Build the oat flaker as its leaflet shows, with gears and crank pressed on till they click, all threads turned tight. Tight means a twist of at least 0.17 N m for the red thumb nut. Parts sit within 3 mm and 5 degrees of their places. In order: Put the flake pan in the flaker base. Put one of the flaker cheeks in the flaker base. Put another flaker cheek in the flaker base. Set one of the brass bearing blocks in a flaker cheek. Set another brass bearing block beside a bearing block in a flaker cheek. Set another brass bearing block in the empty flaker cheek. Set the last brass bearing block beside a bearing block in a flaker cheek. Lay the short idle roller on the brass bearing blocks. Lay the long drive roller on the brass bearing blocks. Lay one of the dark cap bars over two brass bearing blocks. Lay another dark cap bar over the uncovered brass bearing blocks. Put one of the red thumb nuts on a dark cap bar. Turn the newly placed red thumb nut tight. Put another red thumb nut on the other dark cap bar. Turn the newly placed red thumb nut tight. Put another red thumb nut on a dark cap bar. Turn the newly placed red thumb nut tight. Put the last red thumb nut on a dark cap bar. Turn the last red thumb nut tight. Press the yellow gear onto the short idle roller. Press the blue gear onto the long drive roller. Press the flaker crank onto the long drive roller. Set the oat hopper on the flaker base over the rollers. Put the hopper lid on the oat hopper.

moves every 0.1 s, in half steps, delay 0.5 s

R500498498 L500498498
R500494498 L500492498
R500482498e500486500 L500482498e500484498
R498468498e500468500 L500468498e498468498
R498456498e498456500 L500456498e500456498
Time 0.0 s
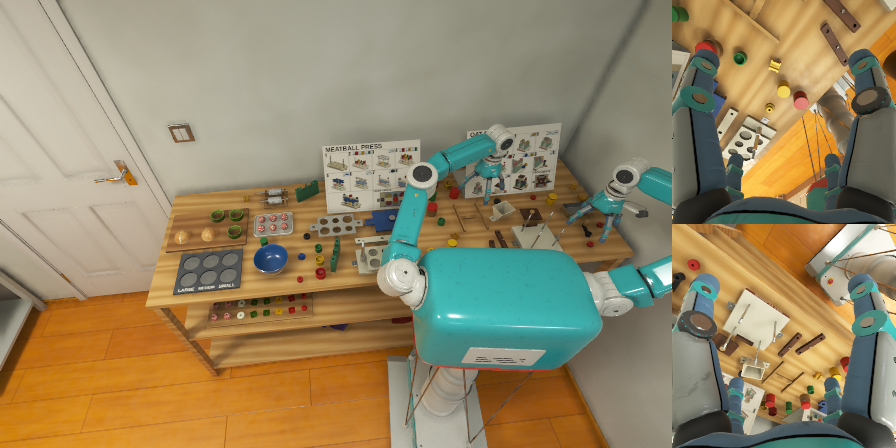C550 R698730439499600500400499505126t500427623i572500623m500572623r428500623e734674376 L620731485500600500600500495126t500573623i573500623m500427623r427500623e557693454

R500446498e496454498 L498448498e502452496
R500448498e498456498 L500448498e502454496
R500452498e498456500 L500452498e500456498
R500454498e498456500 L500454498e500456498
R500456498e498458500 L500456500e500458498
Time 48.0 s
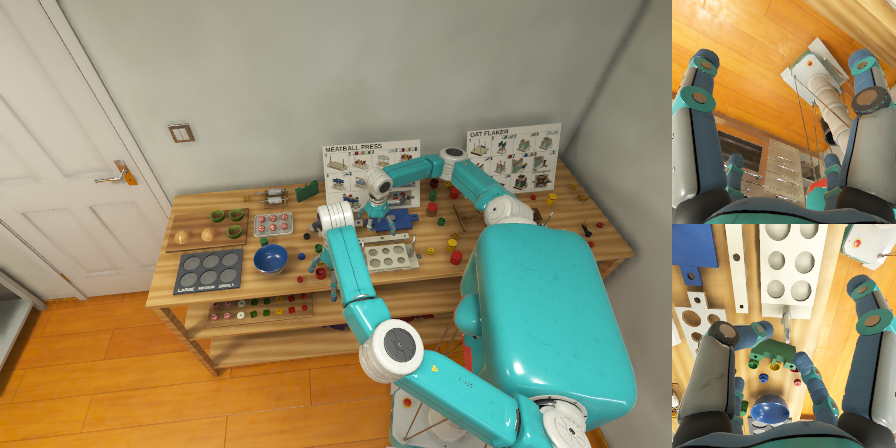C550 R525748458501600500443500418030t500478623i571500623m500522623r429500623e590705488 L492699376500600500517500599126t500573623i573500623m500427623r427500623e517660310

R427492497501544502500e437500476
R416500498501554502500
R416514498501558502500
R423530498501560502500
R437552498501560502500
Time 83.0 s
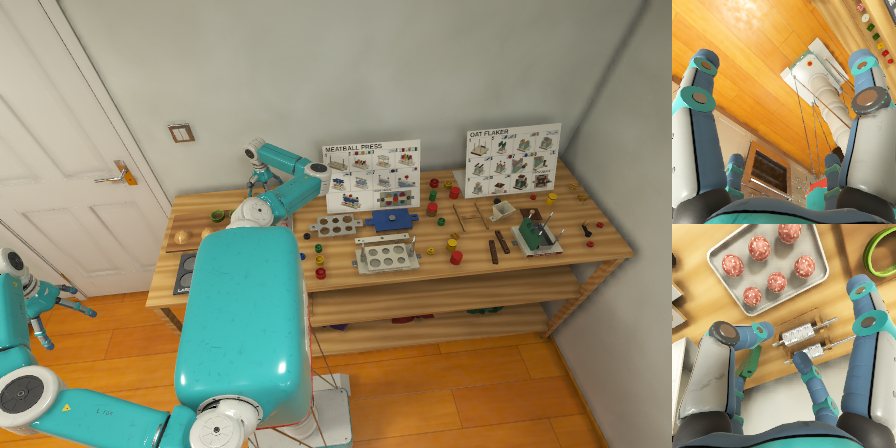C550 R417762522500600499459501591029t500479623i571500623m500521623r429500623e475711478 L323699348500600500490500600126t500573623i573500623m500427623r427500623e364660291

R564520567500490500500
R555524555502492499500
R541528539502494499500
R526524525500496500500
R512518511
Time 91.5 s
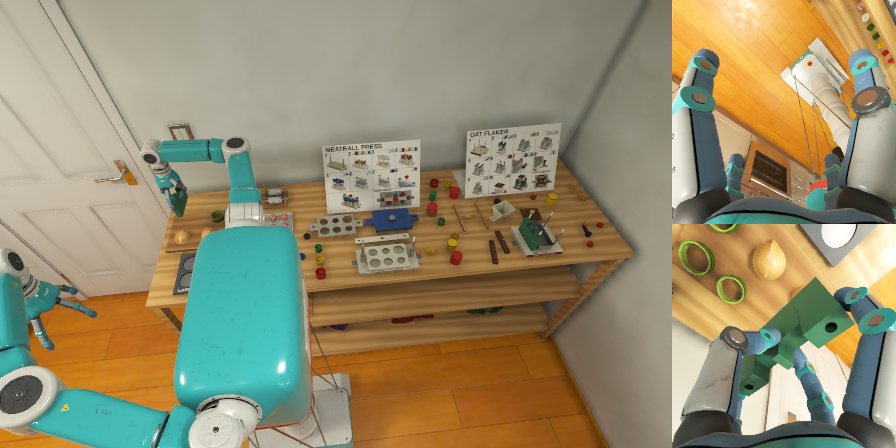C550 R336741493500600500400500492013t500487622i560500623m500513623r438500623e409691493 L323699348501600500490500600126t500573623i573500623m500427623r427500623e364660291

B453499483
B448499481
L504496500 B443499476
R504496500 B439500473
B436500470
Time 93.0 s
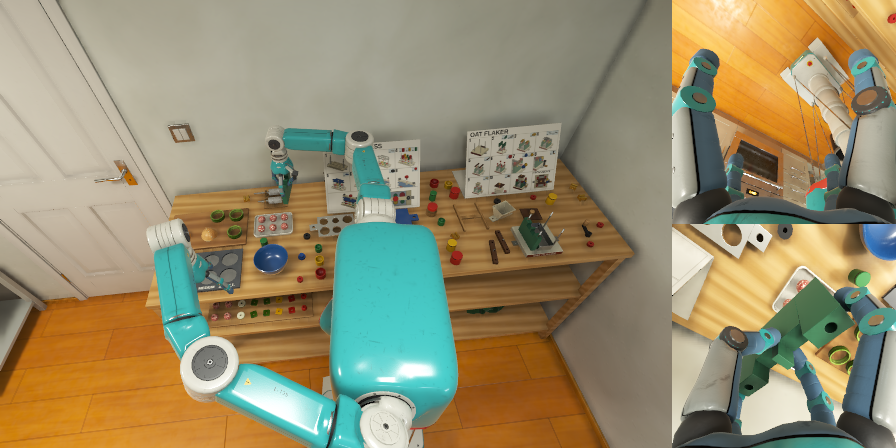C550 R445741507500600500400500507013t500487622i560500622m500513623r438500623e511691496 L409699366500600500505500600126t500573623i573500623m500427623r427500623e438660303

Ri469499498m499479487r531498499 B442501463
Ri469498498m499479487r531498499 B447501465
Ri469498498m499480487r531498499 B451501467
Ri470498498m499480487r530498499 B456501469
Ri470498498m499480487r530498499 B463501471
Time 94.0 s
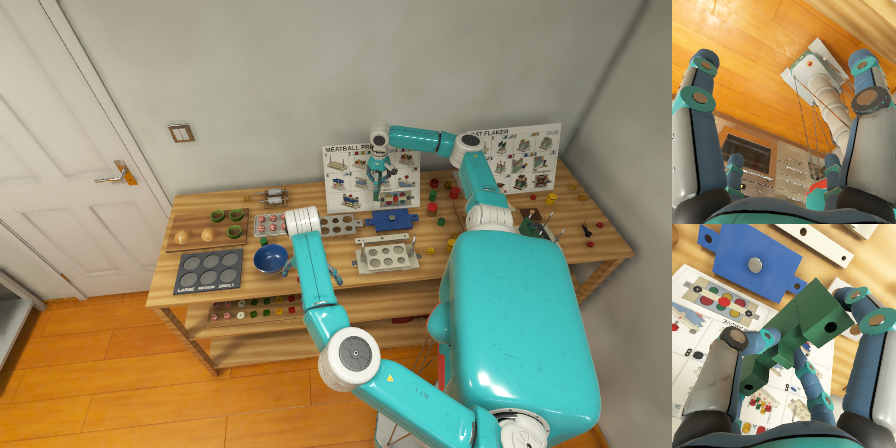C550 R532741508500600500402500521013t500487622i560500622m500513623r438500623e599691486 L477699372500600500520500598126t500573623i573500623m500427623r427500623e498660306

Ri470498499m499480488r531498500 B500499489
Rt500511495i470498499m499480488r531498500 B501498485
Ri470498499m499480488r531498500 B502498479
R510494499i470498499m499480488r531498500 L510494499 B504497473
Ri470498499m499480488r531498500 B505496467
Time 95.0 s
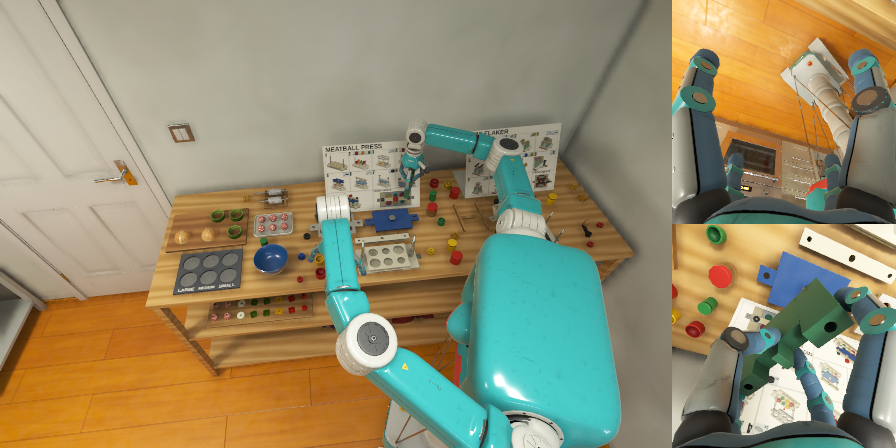C550 R563740510500600500406500534013t500487623i560500622m500513623r438500623e627691480 L491699383500600500532500595126t500573623i573500623m500427623r427500623e505660313

Ri470498499m499480488r530498500 L499498502 B510487436
Ri470498499m499480488r530498500 B511485434
Ri470498499m499480488r531498500 B512482436
Ri470498499m499480488r531497500 L499498502 B512479439
R499498502i470497499m499480488r531497500 B512478438
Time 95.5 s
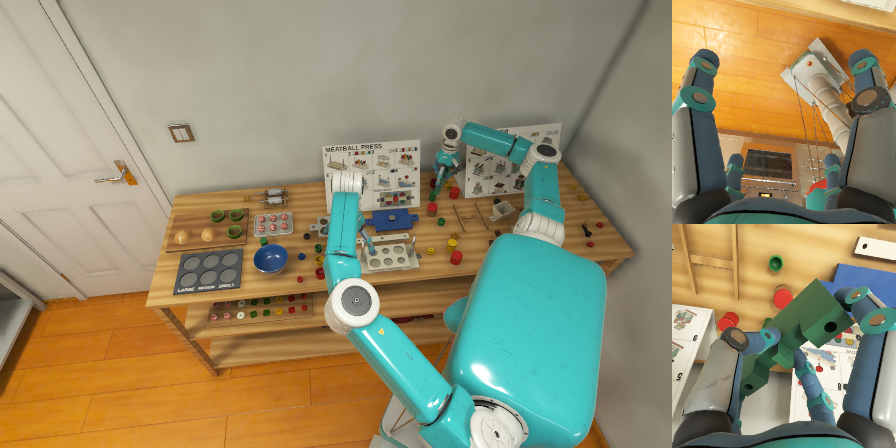C550 R597741513500600500415500553013t500487623i560500622m500513623r438500623e652691471 L500699404500600499551500586126t500573623i573500623m500427623r427500623e500660332

Ri470497499m499480488r530497500 B511476438
Ri470497499m498480488r530497500 B511473440
Ri470497498m498480488r531497499 B510470442
Ri470497498m498480488r531497499 B510468443
Ri470497498m498480488r531497499 B509466445
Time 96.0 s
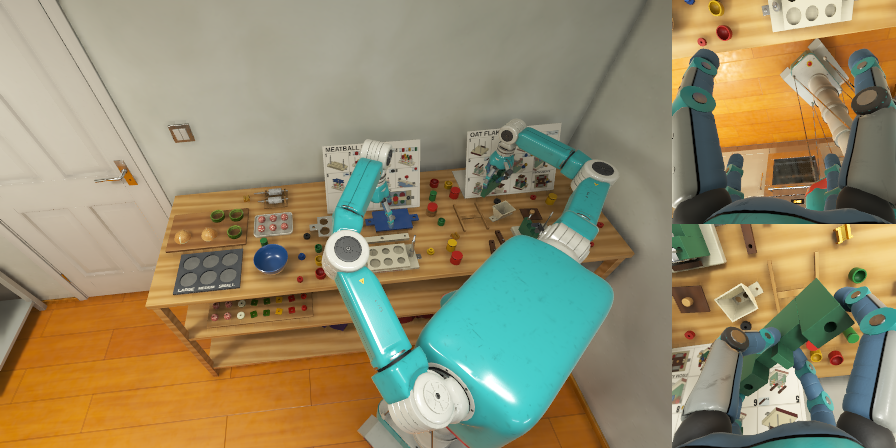C550 R645741505500600500435500576013t500487623i560500622m500513623r438500623e684691448 L519699431500600499575500566126t500573623i573500623m500427623r427500623e497660362

Ri470497498m498480488r530497499 B508464449
Ri470497499m498480488r530497500 B507461455
Ri470497498m498480488r530497499 B506459461
Ri470497498m498481488r530497499 B505458465
R500496500i470497499m498481489r530497500 B504456471
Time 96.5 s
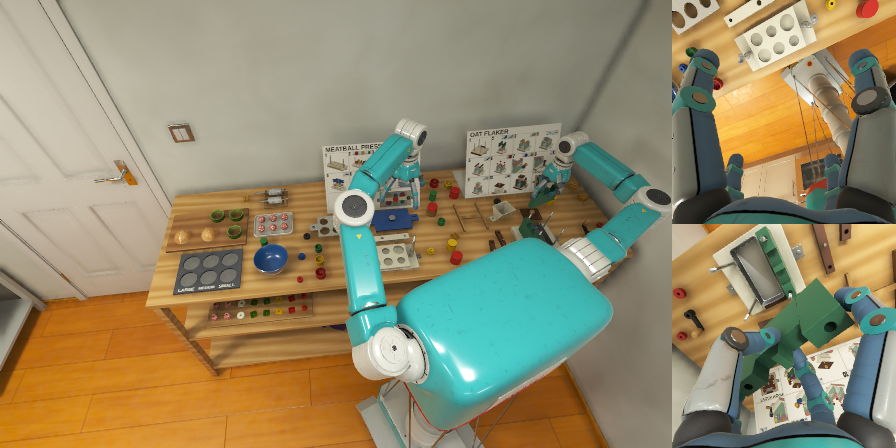C550 R686741485500600500461500592013t500487623i560500622m500513623r438500622e707691419 L544699452500600499591500541126t500573623i573500623m500427623r427500623e503660392

Ri470497499m498481489r530497500 B503454479
R499498502i470497499m498481489r530497500 B501452487
Ri470497499m498481489r530497500 B500451494
Ri470497499m498481489r530497500 L497498499 B498450500
Ri470497499m498481489r530497500 B497449505
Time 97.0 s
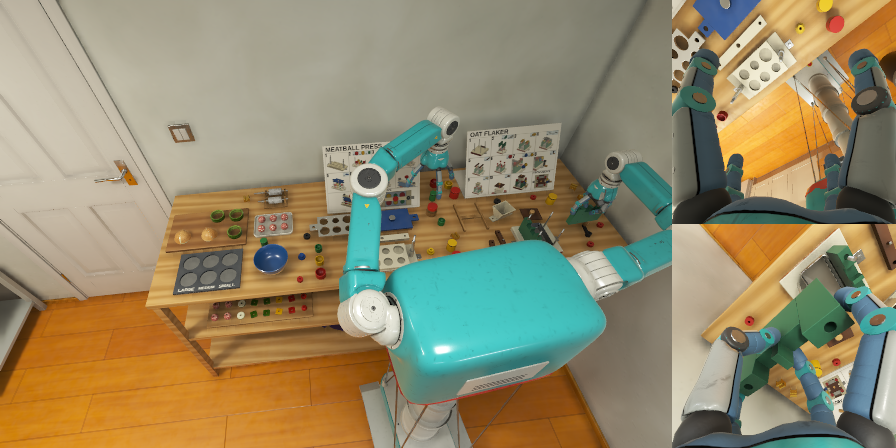C550 R713741462500600500483500599013t500487623i560500622m500513623r438500622e717691392 L567699463500600500598500519126t500573623i573500623m500427623r427500623e513660415

Ri470497499m498481489r530497500
Ri470497499m498481489r530497500
Ri470497499m498481489r530497500
Ri470497499m498481489r530497500
Ri470497499m498481489r530497500
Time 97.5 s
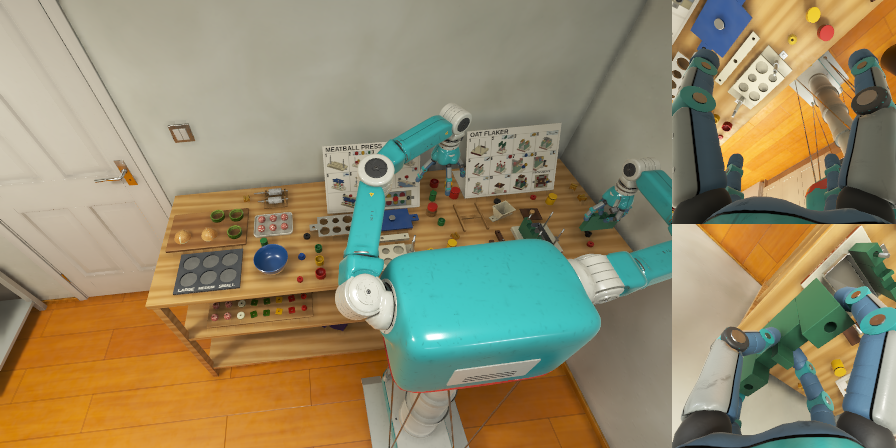C550 R718741458500600500489500599013t500487623i560500622m500513623r438500622e719691383 L572699466499600499599501513126t500573623i573500623m500427623r427500623e518660424

Ri470497499m498481489r530497500
Ri470497499m498481489r530496500
Ri470497499m498481489r530496500
Ri470496499m498481489r530496500
Ri470496499m498481489r530496500
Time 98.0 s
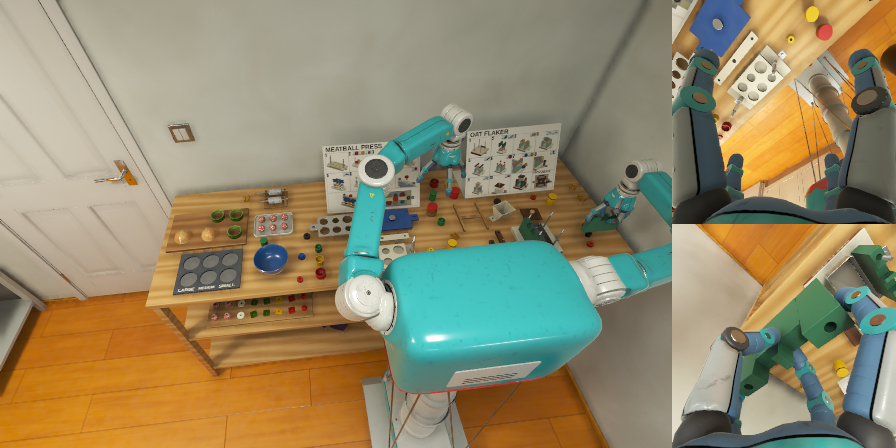C550 R720741454500600500491500600013t500487623i560500622m500513623r438500622e720691381 L575699465500600500599500511126t500573623i573500623m500427623r427500623e518660423

R501492496i470496499m498481489r530496500 B500500498
R503484495i471496499m498481489r530496500
R501478502500506500500i470496499m498481489r530496500 L502500499
R497474503500514500500i470496499m498481489r530496500 L502498499
R491476509500528500500i470496499m498481489r530496500 L503496495
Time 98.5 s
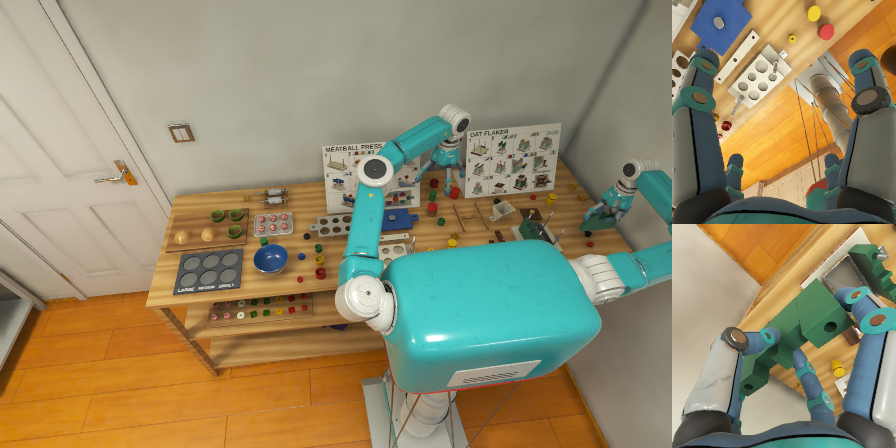C550 R719741456500600500490500599013t500487623i560500622m500513623r438500622e720691382 L573699465500600499599500512126t500573623i573500623m500427623r427500623e517660423

R482490523499544498500i471496499m498481489r530496500 L499496496
R477506537499558498500i471496499m498481489r530496500 L496498501
R474516542501568497500i470496499m498481489r530496500
R473522540501572497500i470496499m498481489r530496500
R475522538501574497500i470496499m498481489r530496500
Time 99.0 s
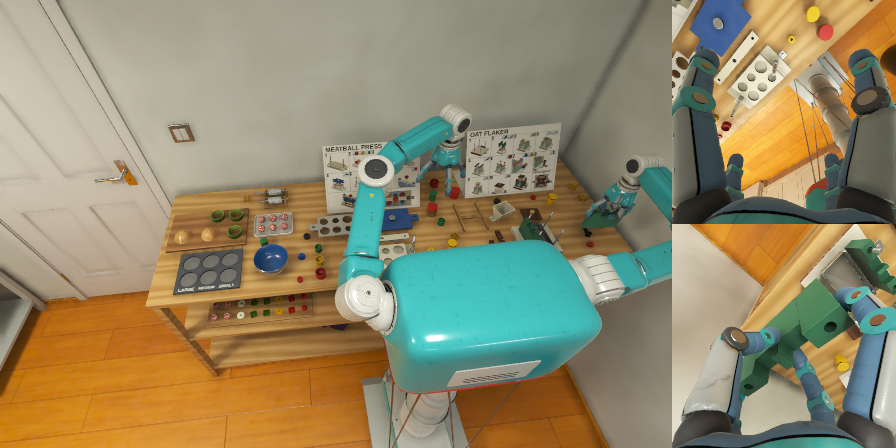C550 R719736455500600500498500600013t500487623i560500622m500513623r438500622e719689383 L574699465500600500599500512126t500573623i573500623m500427623r427500623e518660423

R475522538501576497500i471496499m498481489r530496500
R473522540503576497500i471496498m498481489r530496499
R473524539503574497500i470496498m498481489r530496499
R476526535501570497500i470496498m498481489r530496499
R479526530502562499500i470496499m498481490r530496500
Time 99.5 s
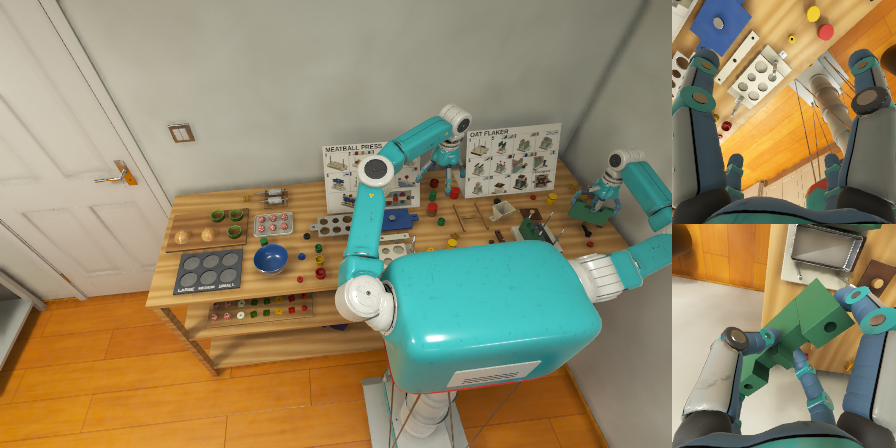C550 R713740466501600499554500584013t500487623i560500622m500513623r438500622e715696393 L574699465500600500599500512126t500573623i573500623m500427623r427500623e518660423

R485528524504546499500i471496499m498481490r530496500
R490526514501530497500i471496499m498481489r530496500
R496520506500516500500i470496499m498481489r530496500
R498512501i470496499m498481489r530496500
R499504498502500499500i470496499m498481489r530496500
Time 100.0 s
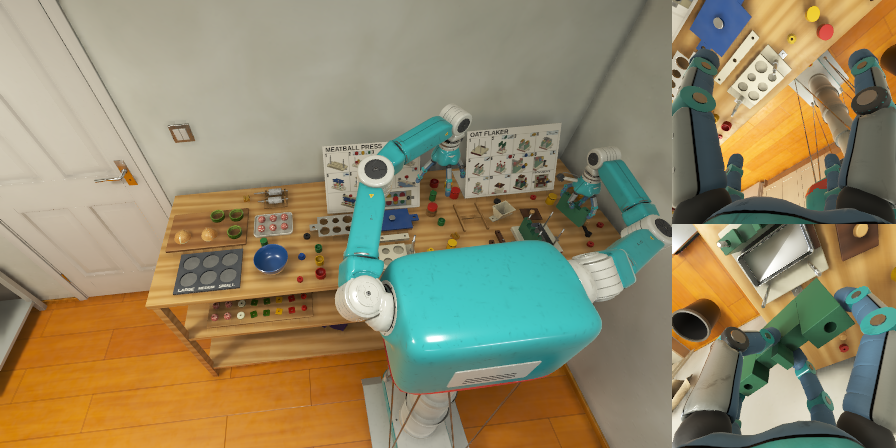C550 R706748477503600499595498531013t500487623i560500622m500513623r438500622e708704405 L574699465500600500599500512126t500573623i573500623m500427623r427500623e518660423

Ri471496499m498481489r530496500
Ri471496499m498481489r530496500
R501496497500500500500i470496499m498481489r530496500
R499498496i470496499m498481489r530496500
R499500496i470496499m498481489r530496500
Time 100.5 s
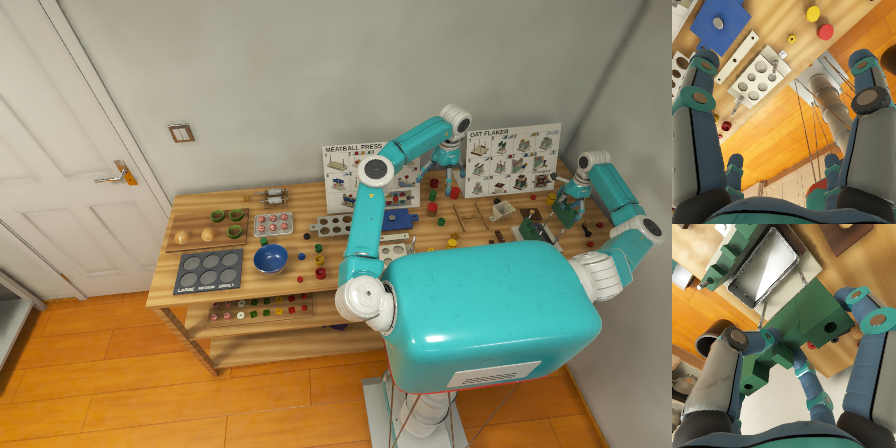C550 R704754480503600499599498511013t500487623i560500622m500513623r438500622e704708409 L574699465500600500599500512126t500573623i573500623m500427623r427500623e518660423

R498502494501500502500i471496499m498481489r530496500
R498504494i471496499m498481489r530496500
R499506496499500503500i471496499m498481489r530496500
R497510497i471496499m498481489r530496500
R499512498i471496499m498481489r530496500
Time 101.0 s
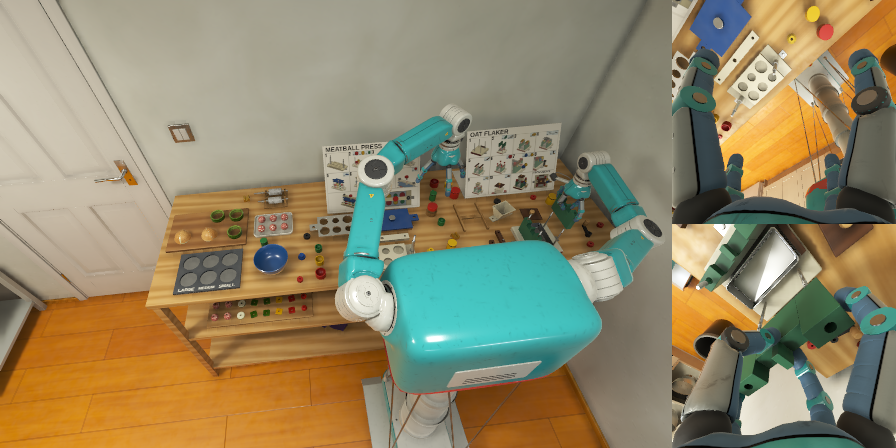C550 R704754480503600499599497511013t500487623i560500622m500513623r438500622e704709408 L574699465500600499599500512126t500573623i573500623m500427623r427500623e518660423

R501516497i471496499m498481489r530496500
R499522498i471496499m498481489r530496500
R499530498i471496499m498481489r530496500
R499536498i471496499m498481489r530496500
R501540497i471496499m498481489r530496500
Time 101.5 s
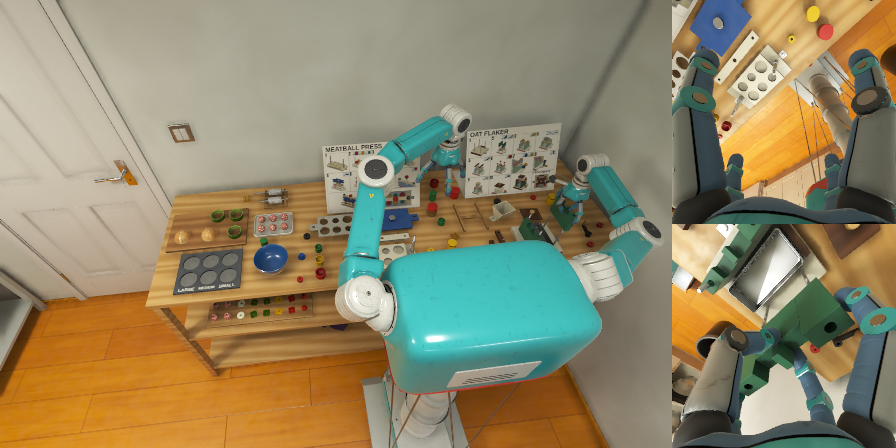C550 R703757479501600499599499511013t500487623i560500622m500513623r438500622e704710408 L574699465500600499599500512126t500573623i573500623m500427623r427500623e518660423

R501540497i471496499m498481489r530496500
R499540496i471496499m498481489r530496500
R499540496i471496499m498481489r530496499
R499540496i471496499m498481489r530496499
R501538497i471496499m498481489r530496500
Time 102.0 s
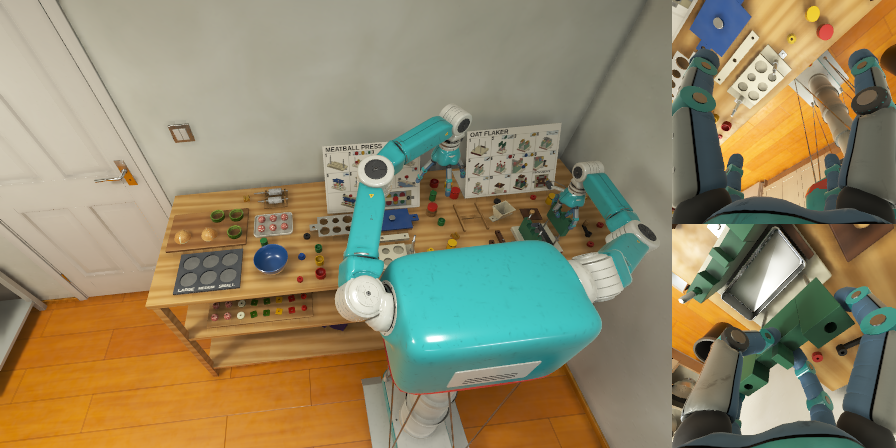C550 R704765479501600499599499511013t500487623i560500622m500513623r438500622e703713408 L574699465500600500599500512126t500573623i573500623m500427623r427500623e518660423

R501534497i470496499m498481489r530496500
R501528496i471496499m498481489r529495500
R501518496i470496499m498481489r529495500
R499508498i470496499m498482489r530495499
R499502498i470496499m498482489r530495499
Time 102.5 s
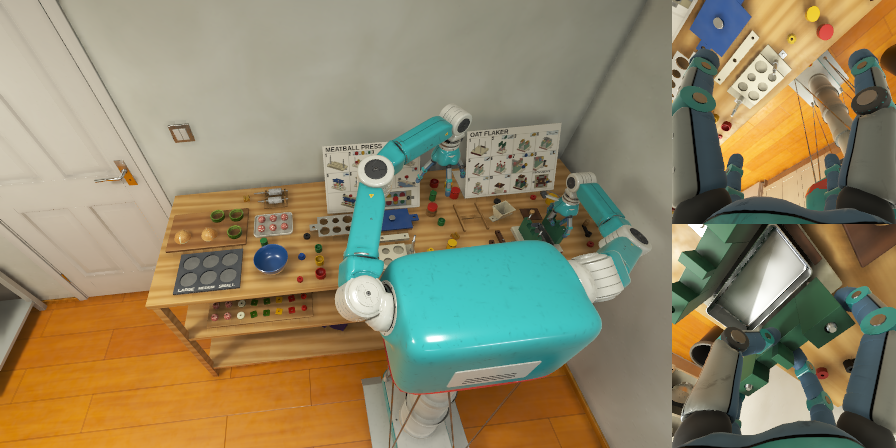C550 R704777479501600499599499511013t500487623i560500622m500513623r439500622e701718407 L574699465500600500599500512126t500573623i573500623m500427623r427500623e518660423

Ri471496499m498482489r529495500
Ri471496499m498482489r529495500
Ri471496499m498482489r529495500
Rt500493500i499500502m500504500r501500502
Rt500494499i496500503r504500503
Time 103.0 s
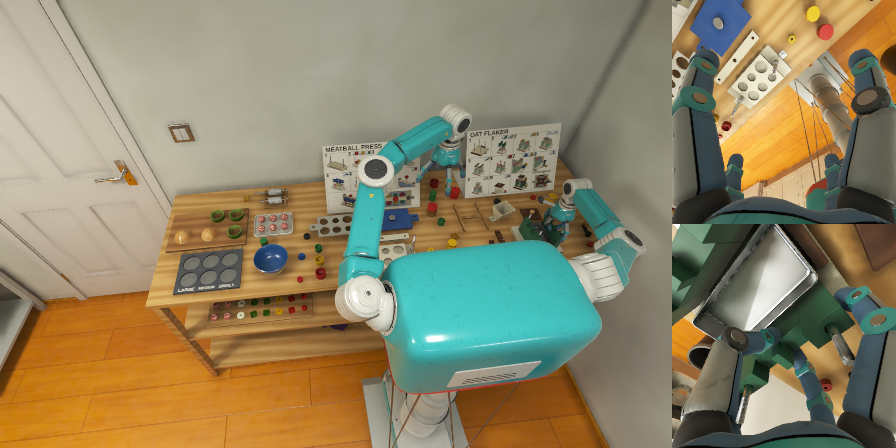C550 R704783480501600499599499511013t500487623i560500622m500513623r439500622e699721408 L574699465500600500599500512126t500573623i573500623m500427623r427500623e518660423

Rm500504500r504500503
Rt500494499i496500502m500504499r504500502
Rt500498501i497500502m500505500r502500502
Ri499500501r500500501
hold
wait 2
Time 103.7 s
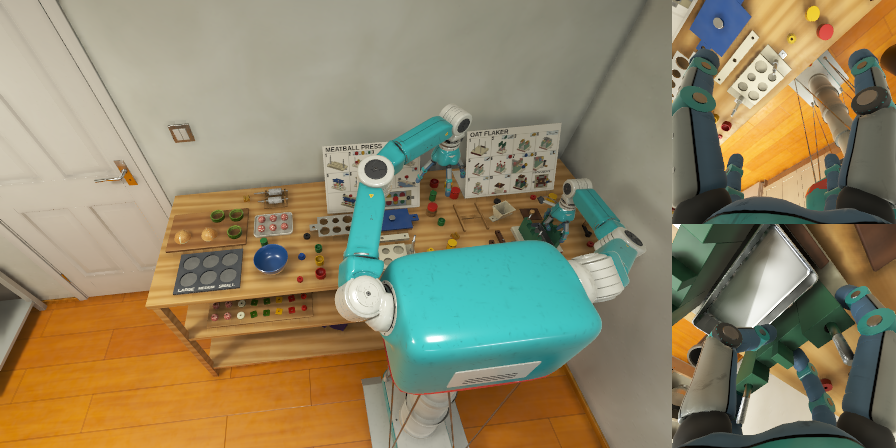C550 R704783479501600499599499511021t500481622i562500623m500516623r437500624e699721408 L574699465500600500599500512126t500573623i573500623m500427623r427500623e518660423

hold
R499492498t500501500i512500497r491500497
R501484497i514500496r487500495
R501468497i514500496r486500495
R501454497t500499500i504500499r496500499
R499440498i498500501m500501500r503500501e518470496
R499436498i496500502r506500502
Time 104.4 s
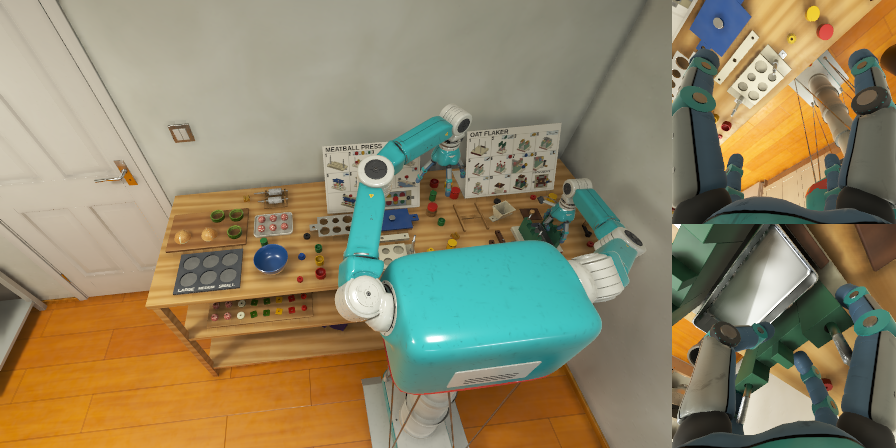C550 R704783479501600499599499511028t500479623i562500624m500520623r435500625e699721408 L574699465500600500599500512126t500573623i573500623m500427623r427500623e518660423

R501446497t500499500i496500502r504500502
R501462497
R500478500r501500501
R500492500
hold
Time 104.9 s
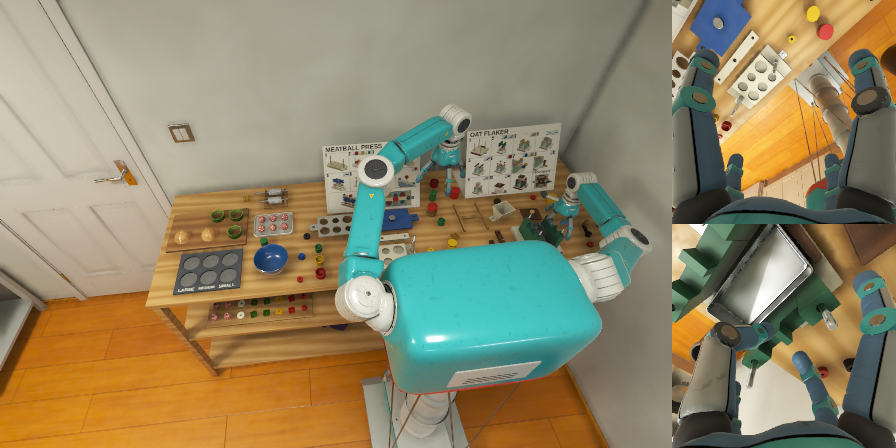C550 R703774479501600499599499511028t500480623i575500621m500521623r425500621e702717407 L574699465500600500599500512126t500573623i573500623m500427623r427500623e518660423

hold
hold
Rt500493503i504500499m500508503r496500499
Rt500476505i513500494m500523504r488500494
Rt500461503i518500491m500541502r484500492
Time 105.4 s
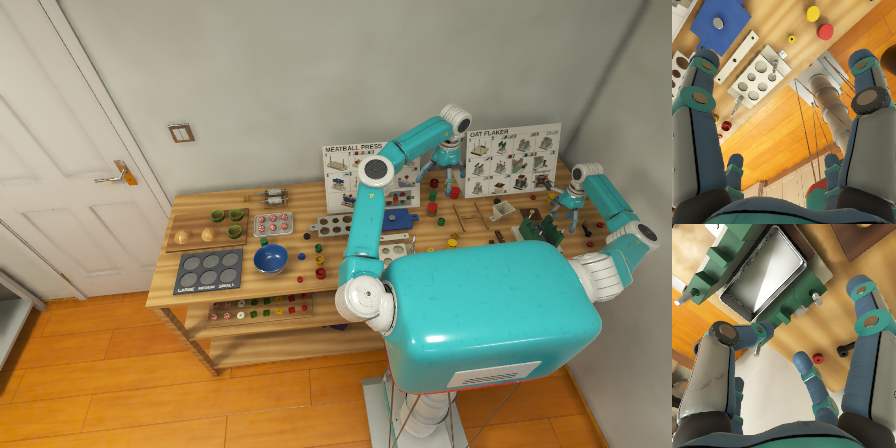C550 R704766479501600499599499511030t500479623i571500623m500521623r429500623e703713407 L574699465500600500599500512126t500573623i573500623m500427623r427500623e518660423

Rt500461499i516500491m500542498r484500490
Rt500470496i511500493m500532496r488500492
Rt500483496i510500492m500518496r491500493
Rr494500496
hold
